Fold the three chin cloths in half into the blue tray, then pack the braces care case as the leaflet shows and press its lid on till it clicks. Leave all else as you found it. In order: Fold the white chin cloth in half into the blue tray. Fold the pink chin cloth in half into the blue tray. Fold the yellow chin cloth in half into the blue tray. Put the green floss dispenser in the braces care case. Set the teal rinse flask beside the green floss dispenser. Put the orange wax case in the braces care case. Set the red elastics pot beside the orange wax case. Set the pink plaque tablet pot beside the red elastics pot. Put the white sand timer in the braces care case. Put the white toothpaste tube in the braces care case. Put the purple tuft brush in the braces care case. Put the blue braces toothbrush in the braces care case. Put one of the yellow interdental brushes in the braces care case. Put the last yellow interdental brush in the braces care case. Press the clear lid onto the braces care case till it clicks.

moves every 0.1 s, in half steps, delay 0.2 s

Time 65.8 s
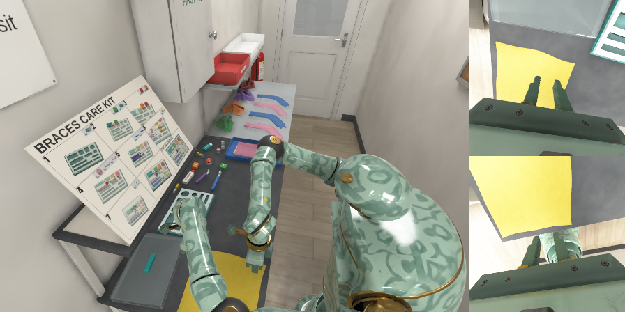C537 R515691357500600500524500597028e530624427 L468691369500600500524500597029e497646302

R492530475 L491530479
R491538469 L490540475
R491546467 L491548477
R490552472 L489552480
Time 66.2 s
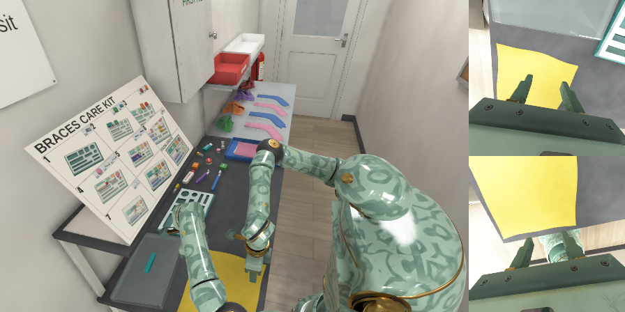C537 R514696353501600500524499597055e528628422 L467696366500600500524500597055e496650298

R493556479498500502500 L492556483
R497556486 L495558489
R500554492 L499554494
R500550498 L502548498
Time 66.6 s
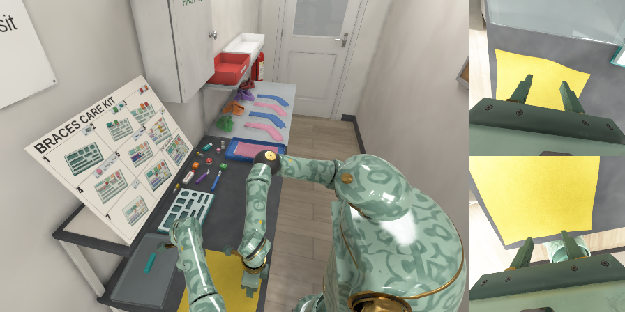C537 R512708348500600500524500597055e526635416 L465708362500600500524500597055e497658296

R502538500 L502536500
R502526500 L502526502
R502514500 L502512500
L502502500500498500500
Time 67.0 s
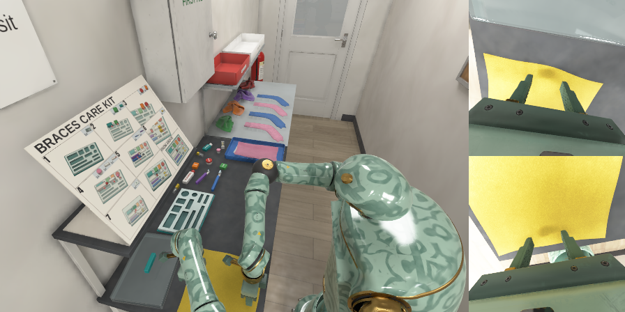C537 R512718347500600500524500597055e525641415 L464717361500600500524500597055e498663296

L500498500
hold
hold
R500502500 L502502500
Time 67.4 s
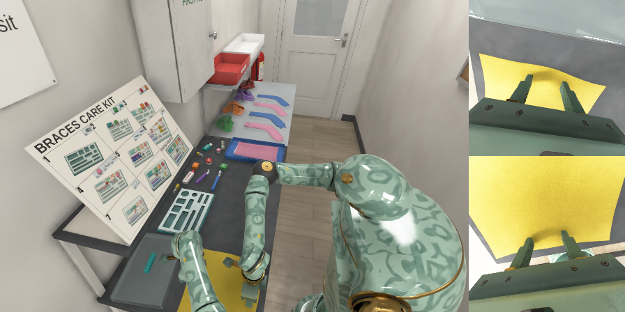C537 R512719347500600500524500597055e525641415 L464719361500600500524500597055e498663296

R500504500 L502506500
R502506500 L500508500
R502506500 L500506500
R502506500 L502508500
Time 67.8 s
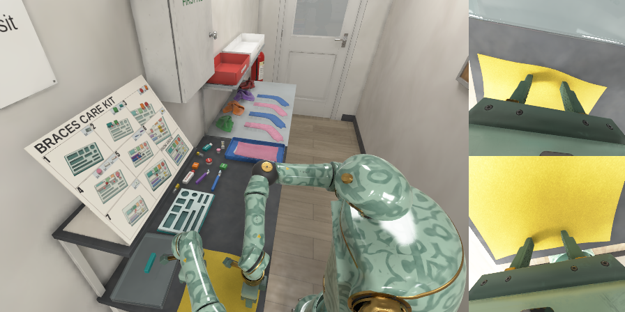C537 R512720347500600500524500597055e525642415 L464720361500600500523500597055e498664296

R500508500
hold
L500506500500500500497
L500506500500500500496
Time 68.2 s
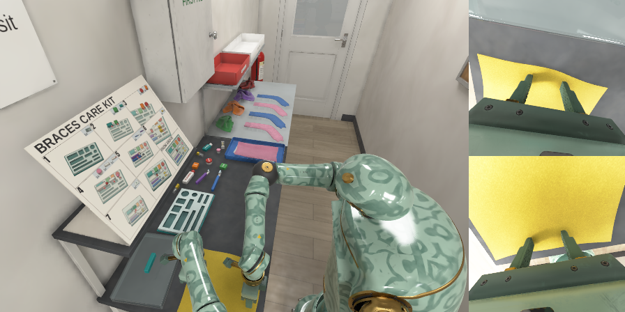C537 R512720347499600500524501597055e525642415 L464720361500600500524500597055e498664296

hold
L502506502502502498503
hold
hold
hold
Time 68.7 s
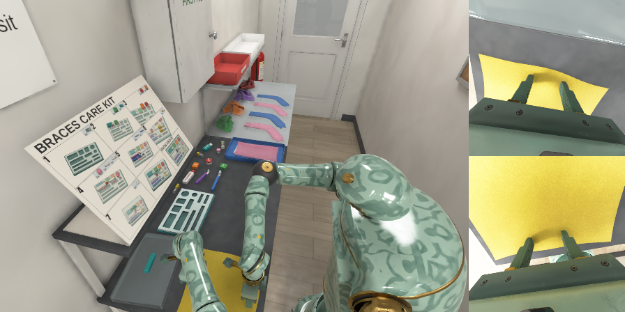C537 R512720347500600500524501597055e525642415 L464720361499600499524501597055e498664297

hold
R502508500502500500492 L500506500502500500492
hold
R500506500 L500508500
R500506502500500500492 L502508502502500498492
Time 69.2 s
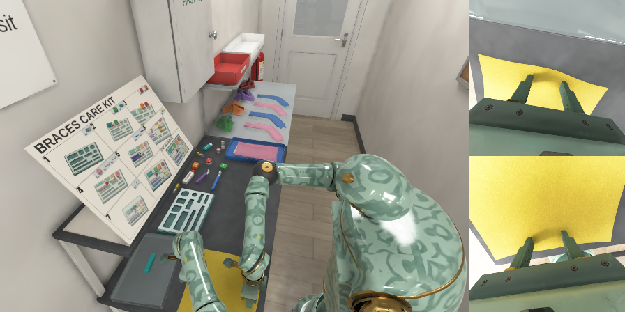C537 R512720347500600500524500597047e525642414 L464720361499600499524501597047e498664296

hold
R501506504502500500492 L503506503502500498492
hold
R500508502502500500492 L503508503502500500492
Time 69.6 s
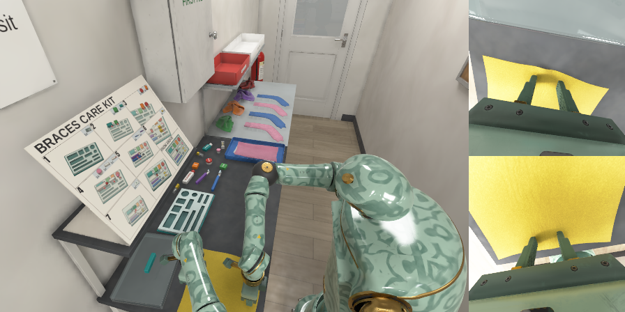C537 R512720347500600500524500597033e525642415 L464720361499600499523501597033e498664296

hold
R501506504500500500492 L503506503502500498492
hold
R503506503502500500492 L502508502502502500492
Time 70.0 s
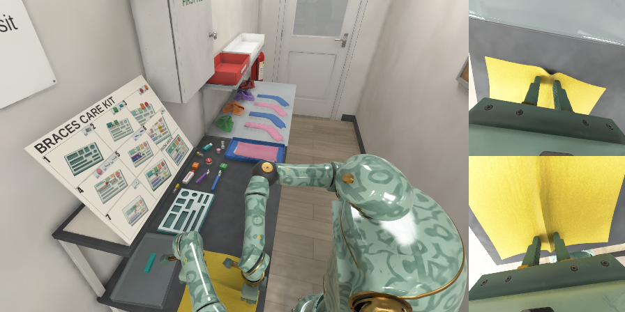C537 R512720347499600499524501597018e525642415 L464720361499600499523501597018e498664296

R502508502
R502508502502500500496 L502508502502500498496
hold
R500506502500500498497 L500506502500500498497
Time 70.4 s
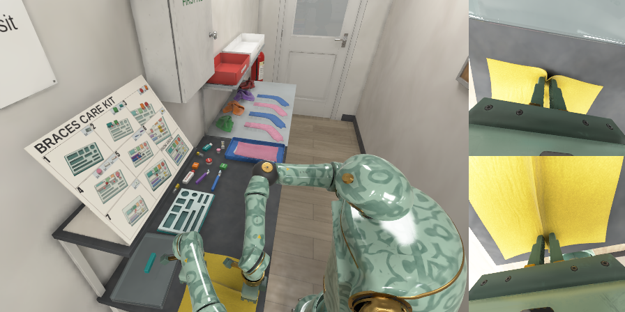C537 R512720347499600500524500597006e525642415 L464720361499600500524500597005e498664296

hold
L500508502
L500508502502500500500
R502508500500498500497
hold
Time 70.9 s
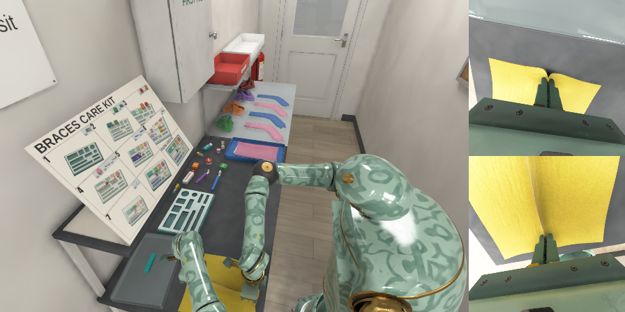C537 R512720347500600500524500597002e525642415 L464720361500600499524501597002e498664296

hold
R502506500
L500506502
hold
L500508502
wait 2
R500500500 L500500502
R500492500 L502494502
R502480500 L502482500
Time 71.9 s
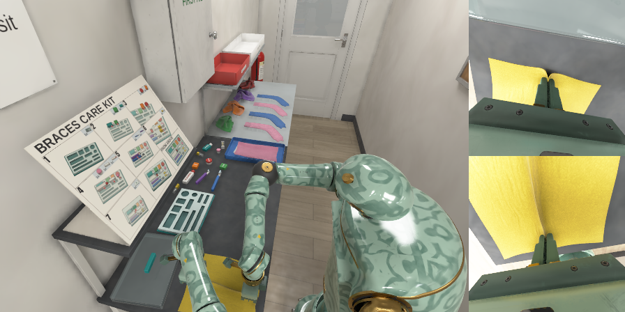C537 R512720347500600500523500597002e525642415 L464720361500600500524500597002e498664296

R504470499502500500500 L502468500
R502464500 L502462502
R502462500 L502462502
R500462502 L502460500
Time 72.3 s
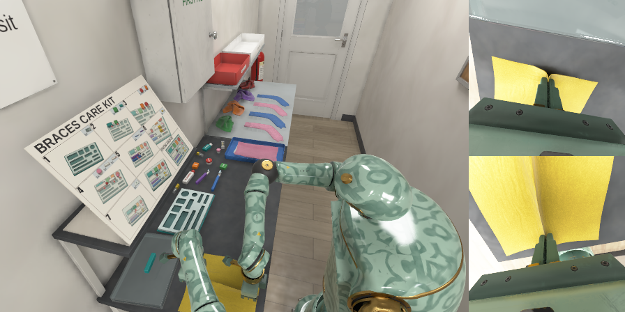C537 R512716347500600500523500597002e525638415 L465715361500600500524500597002e497661296

R502460500 L502460500
R502460500 L502460500
R502462502 L502462502
R500460502500502500500 L502460502
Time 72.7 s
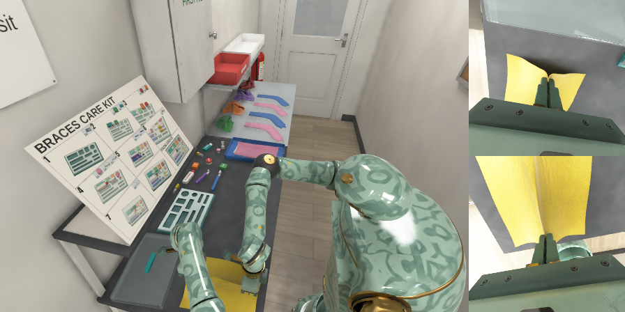C537 R512707347500600500523500597002e526633416 L465707361500600500523500597002e497655295

R503460503 L502460502
R503460505 L502460502
R503462505 L503462503
R505462505 L503462503
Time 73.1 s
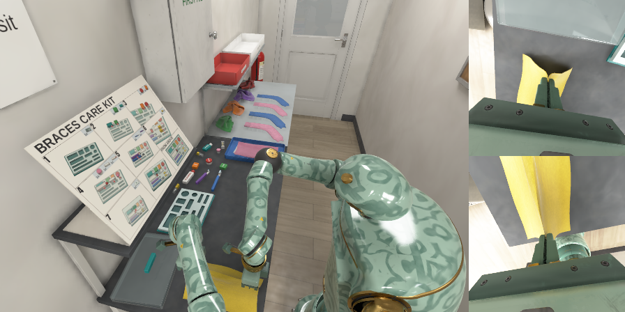C537 R512698348500600500524500597002e528627417 L465698361500600500523500597002e496650295

R506462507 L503460503500502500500
R504460507 L505460505
R504462509 L503462505
R504464507 L503464503
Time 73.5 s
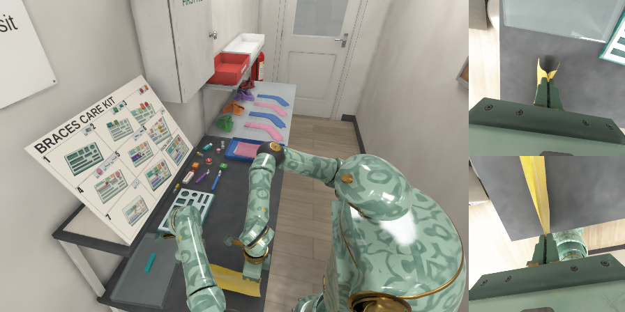C537 R513690349500600500524500597002e529622419 L466690362500600500524500597002e496644297

R504468507 L503468503
R504476507 L503474503
R503484505 L503482503
R502490502
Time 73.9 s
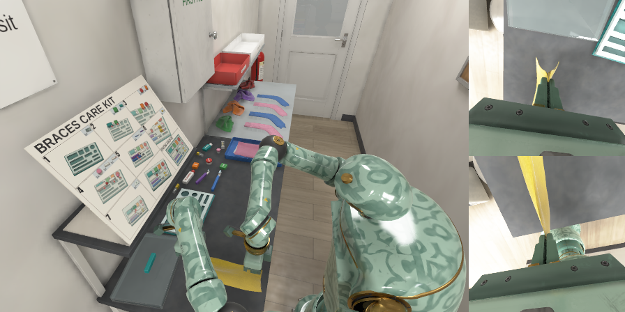C537 R513683351500600500524500597002e531618421 L466683363500600500524500597002e497640298

L500496500
hold
R500500500
hold
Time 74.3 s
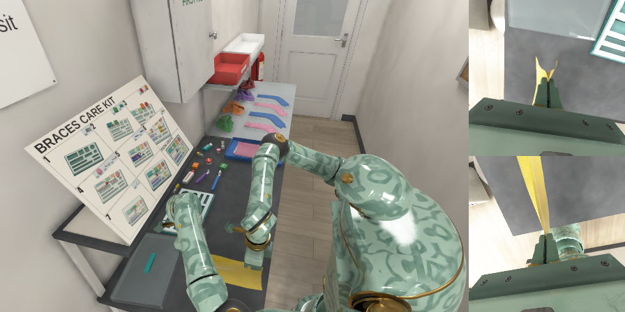C537 R513681352500600500524500597002e531618421 L466681363500600500524500597002e497639298

hold
hold
hold
B500497500
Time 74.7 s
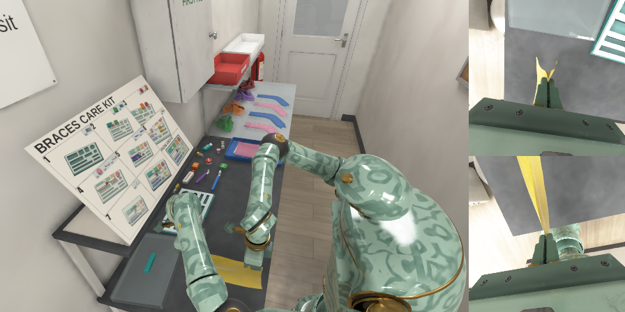C537 R513681352500600500524500597002e531618421 L466681363500600500524500597002e497639298

B500489500
B500479500
R503498505500500500500 L503498505500500500500 B500468500
B500459500
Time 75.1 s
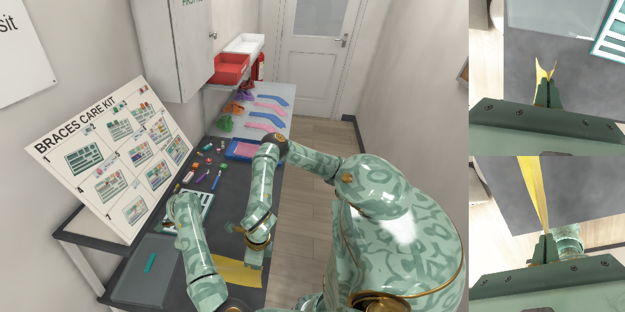C537 R514681354500600500524499597002e532618426 L467681366500600500524500597002e498639302

B500450500
B500444500
B500438500
B501435500
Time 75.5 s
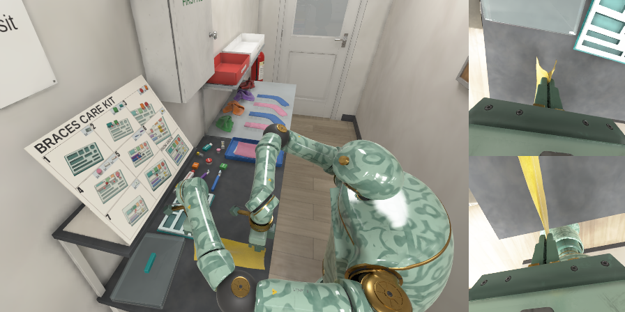C537 R519681376500600501524499597002e537617446 L472681388500600500524500597002e503639323

B501433500
B500433500
B500435500
L502498500 B500439500
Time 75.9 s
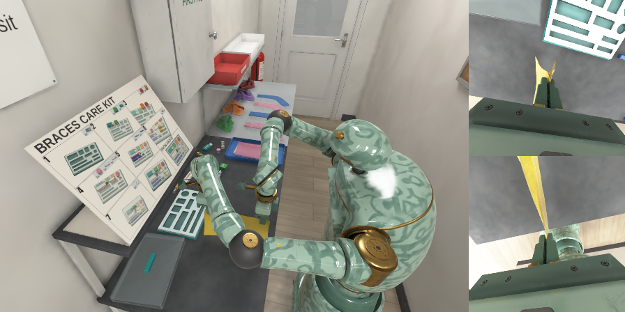C537 R525681401500600500524500597002e544618474 L478681412500600500524500597002e509639351

B500444500
B500450500
B500458500
B500468500
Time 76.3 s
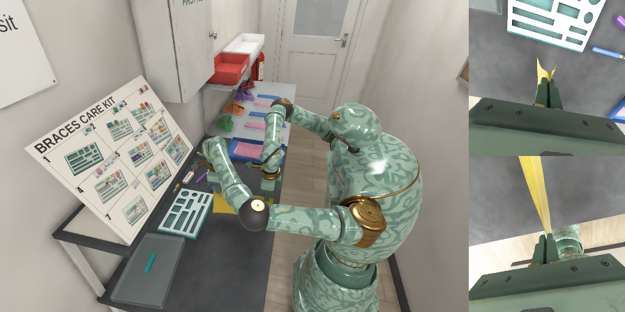C537 R532681429500600500524500597002e550618498 L485681440500600500524500597002e515639375

B500478499
B500489499
B500494500
B501490500
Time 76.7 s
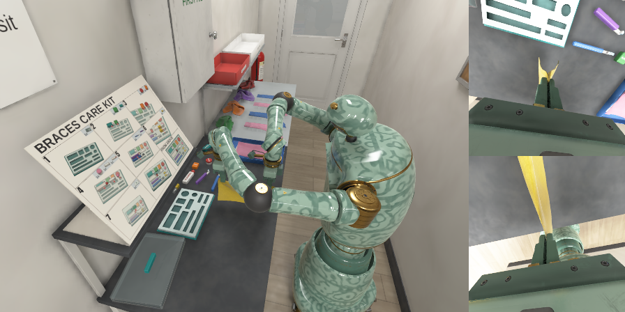C537 R534681439500600500524500597002e552618508 L487681451500600500524500597002e518639385

B502480500
B502469500
B502459500
B503451500
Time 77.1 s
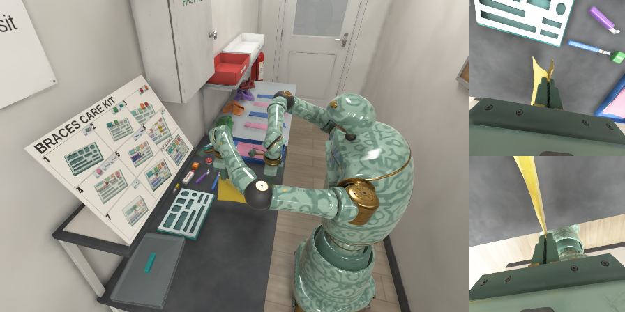C537 R535681444500600501524499597002e554617516 L488681456500600500524500597002e519639393

B503445500
B504440500
B504435500
B504433500
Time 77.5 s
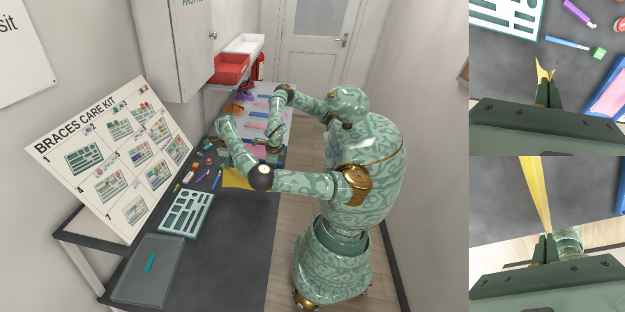C537 R539681466500600500524499597002e558618539 L492681478500600500524500597002e523639416

B504433500
B504434500
B504437500
B504442500
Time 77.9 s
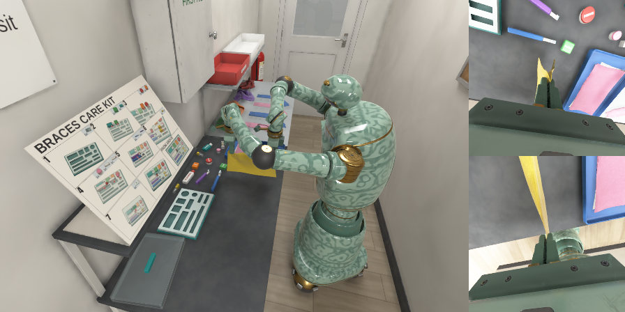C537 R544681495500600500524500597002e563618568 L497681507500600500524500597002e528639445

B503448500
B503455500
B502464500
B501473500
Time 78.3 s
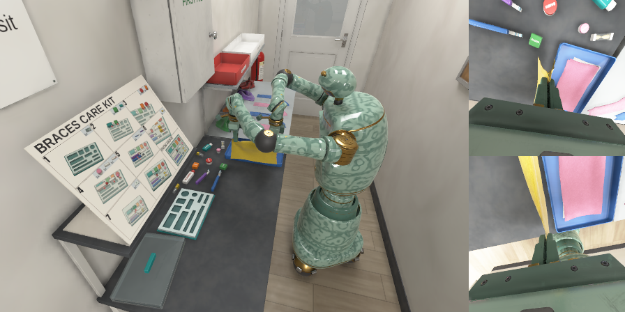C537 R549681521500600500524500597002e567618591 L502681533500600500524500597002e532639468

B501484500
hold
hold
hold
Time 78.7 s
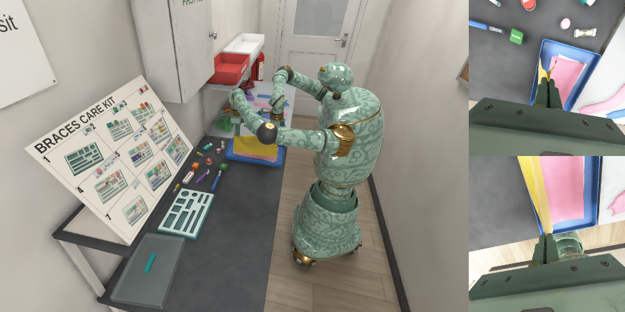C537 R551681529500600500524500597002e568618598 L503681541500600500524500597002e534639475

hold
hold
hold
hold
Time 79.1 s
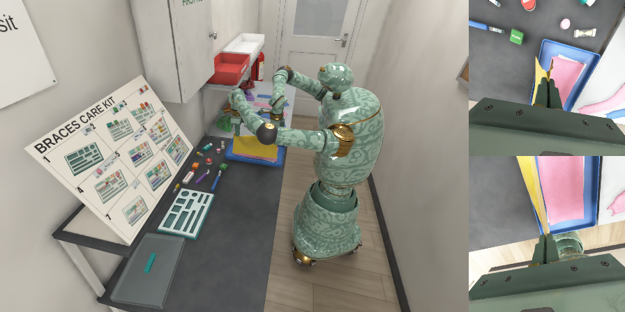C537 R550681529500600500524500597002e568617598 L503681540500600500524500597002e534639475

hold
hold
hold
hold
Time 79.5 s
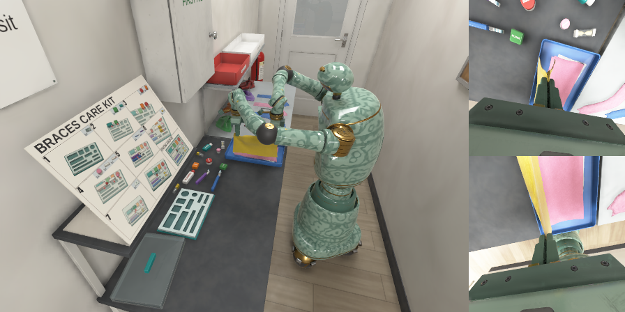C537 R550681529500600500524500597002e568618598 L503681540500600500524500597002e534639475

hold
hold
hold
hold
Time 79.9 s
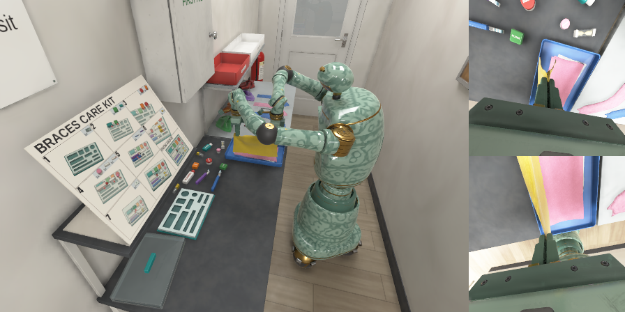C537 R550681529500600500524500597002e568618598 L503681540500600500524500597002e534639475

hold
hold
hold
hold
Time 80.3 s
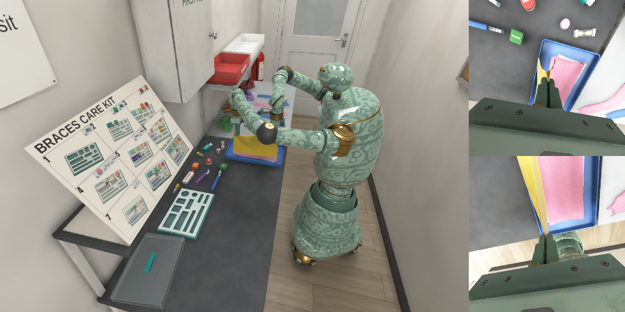C537 R550681529500600500524500597002e568618598 L503681540500600500524500597002e534639475

hold
hold
hold
hold
